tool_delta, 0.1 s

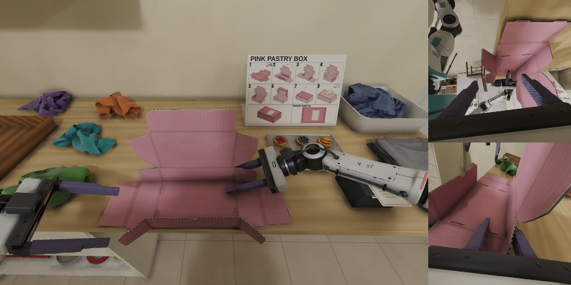R 48 481 326, -88 47 0, -8 -14 99, 50. L -242 397 181, 86 47 19, -22 0 98, 110. Base. Camera 504, 0 68 73, 100 0 0

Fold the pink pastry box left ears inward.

R484492508501496499501 L510501506499500499500 B500500500
